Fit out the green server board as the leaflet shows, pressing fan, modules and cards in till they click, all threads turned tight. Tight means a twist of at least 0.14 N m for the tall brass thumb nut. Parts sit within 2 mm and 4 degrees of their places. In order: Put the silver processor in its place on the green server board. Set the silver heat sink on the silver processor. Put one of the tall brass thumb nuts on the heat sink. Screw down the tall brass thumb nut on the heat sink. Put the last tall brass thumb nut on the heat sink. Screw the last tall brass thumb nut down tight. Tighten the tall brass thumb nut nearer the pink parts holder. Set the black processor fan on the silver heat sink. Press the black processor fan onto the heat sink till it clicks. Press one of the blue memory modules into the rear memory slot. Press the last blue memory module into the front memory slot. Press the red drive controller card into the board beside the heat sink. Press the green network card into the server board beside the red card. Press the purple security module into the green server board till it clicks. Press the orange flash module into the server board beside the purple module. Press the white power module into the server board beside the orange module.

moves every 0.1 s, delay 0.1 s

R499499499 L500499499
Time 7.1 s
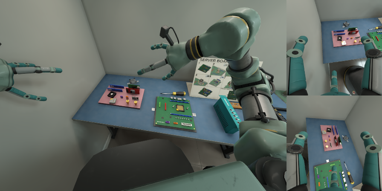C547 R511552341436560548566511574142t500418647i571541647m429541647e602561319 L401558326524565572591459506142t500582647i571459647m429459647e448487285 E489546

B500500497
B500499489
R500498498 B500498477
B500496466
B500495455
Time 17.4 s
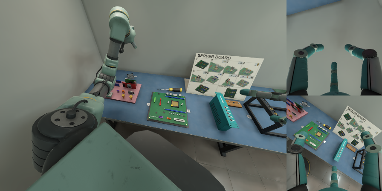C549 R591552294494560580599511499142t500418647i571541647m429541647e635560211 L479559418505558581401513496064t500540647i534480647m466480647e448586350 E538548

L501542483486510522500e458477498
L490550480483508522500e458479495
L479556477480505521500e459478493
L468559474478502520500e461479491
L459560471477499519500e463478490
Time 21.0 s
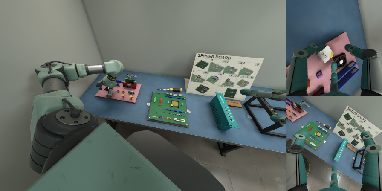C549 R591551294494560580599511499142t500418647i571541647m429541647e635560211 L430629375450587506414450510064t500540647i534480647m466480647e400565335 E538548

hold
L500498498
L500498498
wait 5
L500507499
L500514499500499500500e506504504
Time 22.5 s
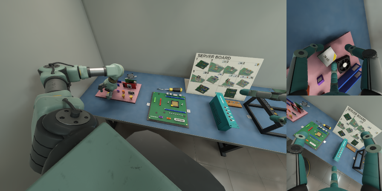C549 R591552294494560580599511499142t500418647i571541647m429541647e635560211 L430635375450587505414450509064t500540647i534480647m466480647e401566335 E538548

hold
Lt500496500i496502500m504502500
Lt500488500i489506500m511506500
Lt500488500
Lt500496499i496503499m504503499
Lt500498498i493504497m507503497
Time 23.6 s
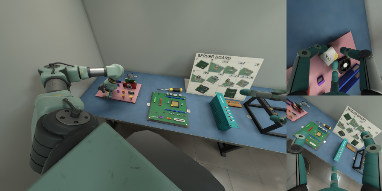C549 R591552294494560580599511499142t500418647i571541647m429541647e635560211 L430635375450587505414450509041t500526644i527487645m473488645e401567335 E538548

Li491502498
hold
hold
hold
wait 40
L501489499
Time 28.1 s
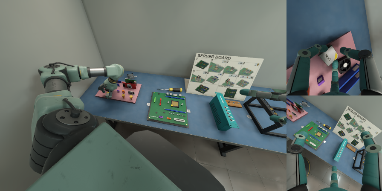C549 R591552294494560580599511499142t500418647i571541647m429541647e635560211 L430635375450587505414450509041t500525644i527488646m473488646e401567335 E538548

L504479498500499500500
L516468496501496498500
L530463493501492497500
L548466490502488496500
L562473487501484496500
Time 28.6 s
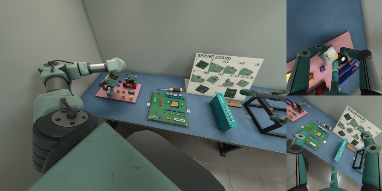C549 R591552294494560580599511499142t500418647i571541647m429541647e635560211 L436625373452588503412452504041t500525644i527488646m473488646e403565337 E538548

L571482486501480495500e548489532
L574488486501477495500e555481533
L574492485502474495500
L574494485502472496500
L574496484501471496500
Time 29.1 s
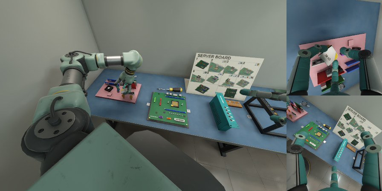C549 R591552294494560580599511499142t500418647i571541647m429541647e635560211 L465620368459591491412459476041t500525644i527488646m473488646e421560348 E538548

L575498485500470496500
L575498485499469497500
L575499485498468497500
L575498485498469499500e559501507
L574499485497469500500
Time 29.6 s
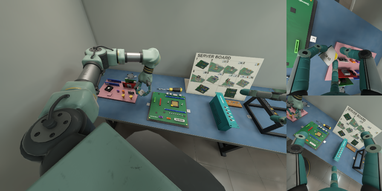C549 R591552294494560580599511499142t500418647i571541647m429541647e635560211 L497619361471592475429461441041t500525644i527488646m473488646e445557356 E538548

L575499484496470501500
L574500484496472501500e562509497
L574501484496474502500
L573504485495476502500
L570507486496479502500
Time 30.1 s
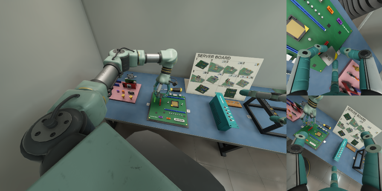C549 R591552294494560580599511499142t500418647i571541647m429541647e634560211 L529620355482590460460456420041t500525644i527488646m473488646e470559356 E538548

L563512487496483502500
L551518488497487502500
L539523490498490502500
L525524494499493501500
L514521496
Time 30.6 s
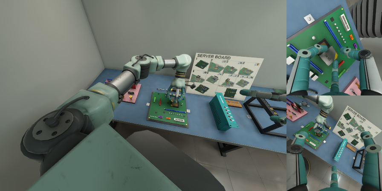C549 R591552294494560580599511499142t500418647i571541647m429541647e634560211 L552627350488587452480450416041t500525644i527488646m473488646e494564349 E538548

L505514498500498500500
hold
hold
hold
L498499499
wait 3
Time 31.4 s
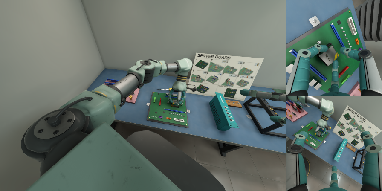C549 R591552294494560580599511499142t500418647i571541647m429541647e634560211 L555632350489587451482450415041t500525644i527488646m473488646e499568346 E538548

L497498500
hold
hold
L497499499
hold
L498499499
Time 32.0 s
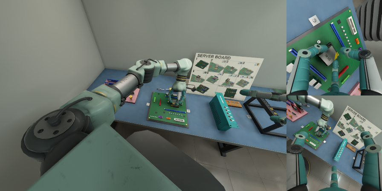C549 R591552294494560580599511499142t500418647i571541647m429541647e634560211 L555632350489587451482450415041t500525644i527488646m473488646e499568346 E538548

hold
hold
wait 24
L498499498501500499500
L498500498502500499500
L498500498
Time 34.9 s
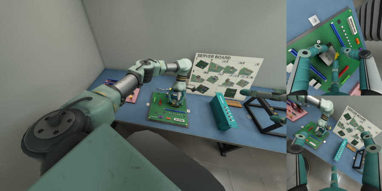C549 R591552294494560580599511499142t500418647i571541647m429541647e634560211 L554632350490587451482450415041t500525644i527488646m473488646e499568346 E538548

L498500498502501499500
hold
L499500499
L499502499500500500500
L499503499
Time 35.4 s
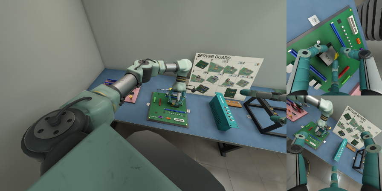C549 R591552294494560580599511499142t500418647i571541647m429541647e634560211 L554633349490588453481452414041t500525644i527488646m473488646e497568347 E538548

L498504499
L498504499
L498504499
hold
hold
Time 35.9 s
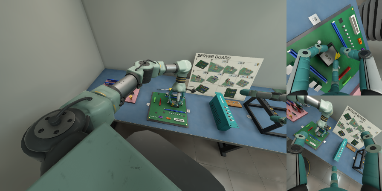C549 R591552294494560580599511499142t500418647i571541647m429541647e634560211 L555634350490588453481452414040t500525644i527489645m473489645e498569347 E538548

L498499499
hold
hold
L498499498
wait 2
Li491501498m508501498
Lt500502501i494500499m506499499
Lt500508502i500496500m499496500
Lt500512502i506493501m494493501
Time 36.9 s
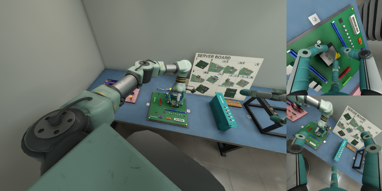C549 R591552294494560580599511499142t500418647i571541647m429541647e634560211 L554634350490588453481452414041t500526644i527489645m473489645e498569347 E538548

Lt500511501i507492501m493492501
Lt500507501i507491502m493491502
Li507491502m493491502
Li502497501m493490502
Lm492489502
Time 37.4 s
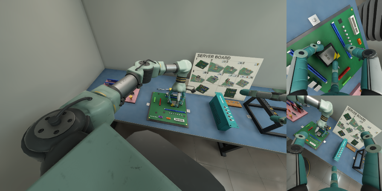C549 R591552294494560580599511499142t500418647i571541647m429541647e634560211 L555634350490588453481452414060t500539647i535479647m469486645e498569347 E538548

Li499502499m492488502
L498494499501500499500m499498500
L497485499502501498500
L494471502505504494500t500509500i507496500m491495500
L489456508510509489500m493498500
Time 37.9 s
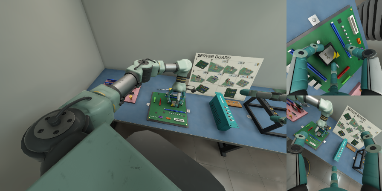C549 R591552294494560580599511499142t500418647i571541647m429541647e634560211 L554632349491589454480454414064t500539647i534481646m464478647e496568347 E538548

L479450516517515484500m495499500
L468452526525521481500i503498500
L459461534530525481500
L456472538533528483500
L456482538535530488500
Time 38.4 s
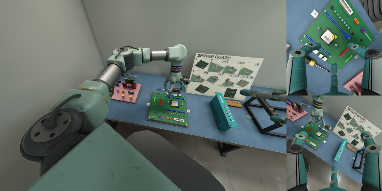C549 R591552294494560580599511499142t500418647i571541647m429541647e634560211 L544615360505599484450488414080t500548647i541476646m458476647e475557355 E538548

L457490537536532494500
L458494536536532500500
L459497536535533505500
L460498537534532510500
L460500537533532516500
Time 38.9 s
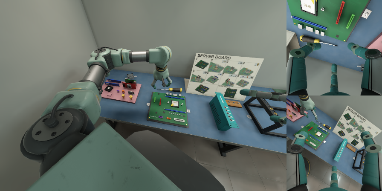C549 R591552294494560580599511499142t500418647i571541647m429541647e634560211 L527611377513595530417527451080t500548647i541476646m458476647e451559357 E538548

L460499537531531521500
L460500537528531525500
L459500538524530529500
L458500540521529533500
L457499541517528536500
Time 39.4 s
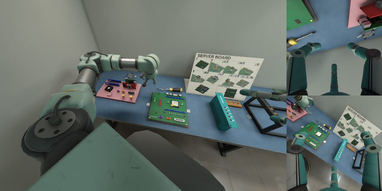C549 R591552294494560580599511499142t500418647i571541647m429541647e635560211 L512611393507580559401511497080t500548647i541476646m458476647e437563354 E538548

L456499543512528539500
L455499545506527540500
L453499547501526541500
L451501549496526540500
L448504551491526538500
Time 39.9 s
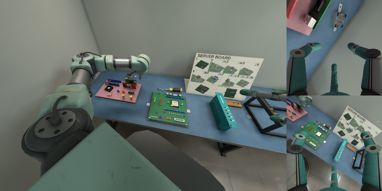C549 R591552294494560580599511499142t500418647i571541647m429541647e635560211 L491611414491570571420452537080t500548647i541476646m458476647e430562352 E538548

L449511550487524534500
L453517547485522528500
L461524539486518522500
L471529529488514516500
L481531518492511511500
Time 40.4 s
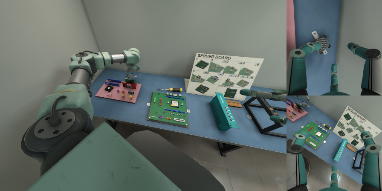C549 R591552294494560580599511499142t500418647i571541647m429541647e635560211 L473617432482576563459436565080t500548647i541476646m458476647e429562352 E538548

L489528509494508508500
L495521503
hold
hold
hold
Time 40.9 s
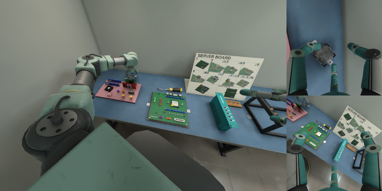C549 R591552294494560580599511499142t500418647i571541647m429541647e635560211 L468629437479579558473438574080t500548647i541476646m458476647e433566352 E538548

hold
hold
hold
L501498498
L502498498
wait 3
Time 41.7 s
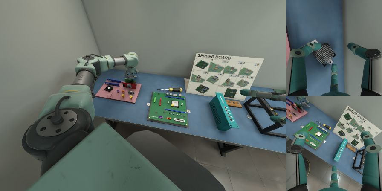C549 R591552294494560580599511499142t500418647i571541647m429541647e635560211 L468629437479579558473438574080t500548647i541476646m458476647e433566352 E538548

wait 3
L499505500
L499511501
L499516501
L500516500
L500513499
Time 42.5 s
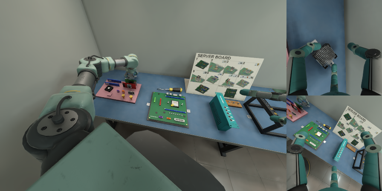C549 R591552294494560580599511499142t500418647i571541647m429541647e635560211 L468633438479579558473438574080t500548647i541476646m458476647e434567352 E538548

L500509499
L500505498
hold
hold
hold
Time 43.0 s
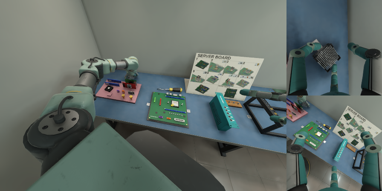C549 R591552294494560580599511499142t500418647i571541647m429541647e635560211 L468636438479579558473438574080t500548647i541476646m458476647e435569352 E538548

Lt500492500i493504500m507504500
Lt500488500i490506500m511506500
Lt500488500i490506500
Lt500496500i497502500m504502500
Lt500498499i495503499m505502499
Lt500494497i487506496m513507496
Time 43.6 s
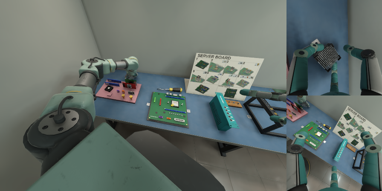C549 R591552294494560580599511499142t500418647i571541647m429541647e635560211 L468637438479579558473438574061t500536647i535481647m465481647e435569352 E538548

Lt500487496i479511493m520511493
Li479510493m520511493
hold
Lm520505494
Li481505494
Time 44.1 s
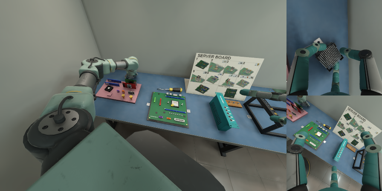C549 R591552294494560580599511499142t500418647i571541647m429541647e635560211 L468637438479579558473438574047t500524643i533488646m466488646e435569352 E538548

hold
hold
hold
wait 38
L500488498
L501477497500501500500e500488503
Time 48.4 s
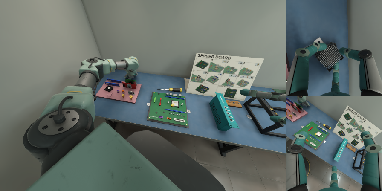C549 R591552294494560580599511499142t500418647i571541647m429541647e635560211 L468636438479579558473438574047t500524643i533488645m467488646e435569352 E538548

L506462492499502500500
L514453485499503500500
L527452473498505500500
L538457462498506500500
L546467454497507500500
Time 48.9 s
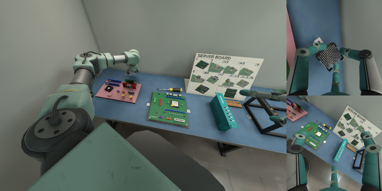C549 R591552294494560580599511499142t500418647i571541647m429541647e635560211 L474622432482580558476439576047t500524643i533488645m467488646e432563352 E538548

L551477449497508500500
L554486447497509500500
L555493446497510500500
L555496446498511500500e526494507
L555497446498511500500e529494507
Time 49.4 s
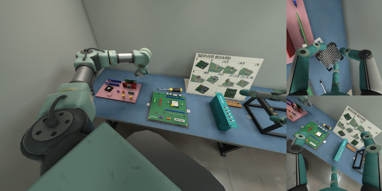C549 R591552294494560580599511499142t500418647i571541647m429541647e635560211 L495614412489582557486442581047t500524643i533489645m467488646e435559354 E538548

L554498445498511500500e534495507
L554498446497511500500e535499506
L554498445497512500500e540499505
L554498446498512499500e544499504
L554498446498511499500
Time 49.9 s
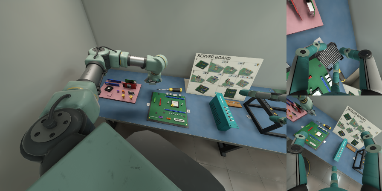C549 R591552294494560580599511499142t500418647i571541647m429541647e635561211 L518615389498583555500445583047t500524643i533489645m467488646e448558356 E538548

L553500446499510500500
L554501446499510500500
L553503446499509500500
L550508449499508499500
L545512454499507499500
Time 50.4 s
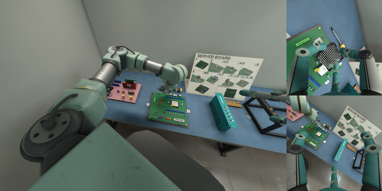C549 R591552294494560580599511499142t500418647i571541647m429541647e634561211 L541616367507584554512446583047t500524643i533489645m467488646e469556356 E538548

L537518462500505499500
L528522471500504499500
L517523481
L509521489500502500500
L503514494
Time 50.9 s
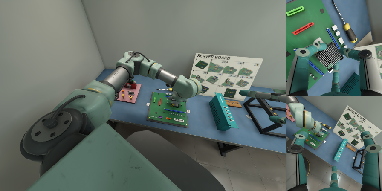C549 R591552294494560580599511499142t500418647i571541647m429541647e634561211 L555624354510584553517446583047t500524643i533489645m467488646e485561353 E538548

hold
hold
hold
hold
L499498500
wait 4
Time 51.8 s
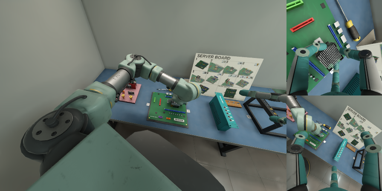C549 R591552294494560580599511499142t500418647i571541647m429541647e634561211 L556627354511584553517446582047t500524643i533489645m467488646e487564352 E538548

hold
hold
L498498500
L497498500
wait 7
L499499500499500500500
L500500501498500500500
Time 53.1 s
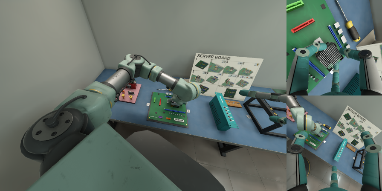C549 R591552294494560580599511499142t500418647i571541647m429541647e634561211 L555627354511584553517446582047t500524643i533489645m467488646e487563352 E538548

L500500501497499500500
hold
L499500499
L499502499
L499504499
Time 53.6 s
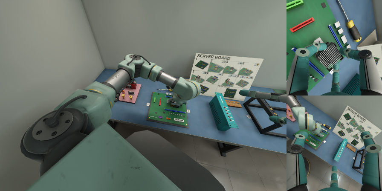C549 R591552294494560580599511499142t500418647i571541647m429541647e634561211 L556628354510586551517448584047t500524643i533489645m467488646e486564352 E538548

L499505499
L499505499
L499505499
L499505499
L499505500
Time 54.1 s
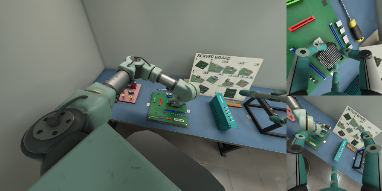C549 R591552294494560580599511499142t500418647i571541647m429541647e634561211 L556630354510586551517448584047t500524643i533489645m467488646e486566352 E538548

L499504500
hold
hold
L498499499
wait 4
Lt500502500i485505495m515505495
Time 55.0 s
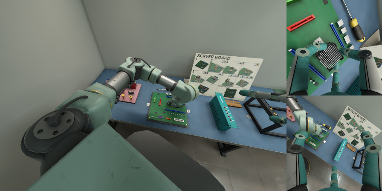C549 R591552294494560580599511499142t500418647i571541647m429541647e634561211 L556632354510586551517448584047t500524643i533489645m467489645e486567352 E538548

Lt500509503i494500499m507500499
Lt500518504i504494501m496494501
Lt500519503i507491501m493491501
Li508490501m492490501
Li506491501m494491501
L499500499i505491501m496491501
